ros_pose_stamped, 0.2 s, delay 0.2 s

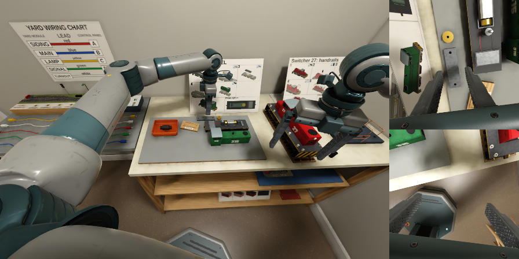R 486 -192 193, 0 0 -100, 0 -100 0, 128. L 719 160 83, 0 0 -100, -93 -38 0, 44. Camera 131 27 564, 65 23 -73, 33 -94 0
right_pose: {position: {x: 0.4857, y: -0.1923, z: 0.1928}, orientation: {x: -1.000, y: 0.000, z: 0.001, w: 0.000}}
right_gripper: {position: 0.1280}
left_pose: {position: {x: 0.7192, y: 0.1598, z: 0.0833}, orientation: {x: 0.830, y: -0.558, z: 0.001, w: 0.002}}
left_gripper: {position: 0.0442}

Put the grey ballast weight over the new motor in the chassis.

right_pose: {position: {x: 0.4858, y: -0.1924, z: 0.1926}, orientation: {x: -1.000, y: 0.000, z: 0.001, w: 0.000}}
left_pose: {position: {x: 0.7205, y: 0.1679, z: 0.0525}, orientation: {x: 0.830, y: -0.558, z: 0.001, w: 0.000}}
